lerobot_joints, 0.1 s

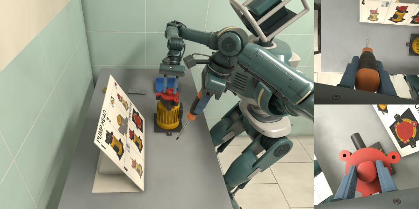R joints 90 48 -80 127 -90 74 16, 381 -77 196, 17 38 -91, 90 -43 -1, 35. L joints 145 64 -109 108 -64 98 26, 397 291 383, 26 -9 -96, -33 -94 0, 29. Torso joints 323. Base. Camera 644 824 808, -18 -78 -59, -98 20 3
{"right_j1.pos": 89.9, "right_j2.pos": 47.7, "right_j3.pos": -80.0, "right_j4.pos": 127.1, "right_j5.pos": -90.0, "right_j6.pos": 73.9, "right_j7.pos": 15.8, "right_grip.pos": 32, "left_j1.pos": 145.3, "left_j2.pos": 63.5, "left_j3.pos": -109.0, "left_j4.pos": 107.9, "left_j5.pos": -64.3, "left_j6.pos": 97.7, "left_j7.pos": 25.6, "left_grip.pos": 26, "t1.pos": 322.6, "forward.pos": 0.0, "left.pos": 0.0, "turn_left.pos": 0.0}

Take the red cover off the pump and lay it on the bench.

{"right_j1.pos": 90.3, "right_j2.pos": 47.7, "right_j3.pos": -79.7, "right_j4.pos": 127.1, "right_j5.pos": -89.5, "right_j6.pos": 74.2, "right_j7.pos": 15.9, "right_grip.pos": 0, "left_j1.pos": 145.3, "left_j2.pos": 63.6, "left_j3.pos": -109.0, "left_j4.pos": 108.0, "left_j5.pos": -64.3, "left_j6.pos": 97.8, "left_j7.pos": 25.6, "left_grip.pos": 0, "t1.pos": 322.7, "forward.pos": 0.0, "left.pos": 0.0, "turn_left.pos": 0.0}
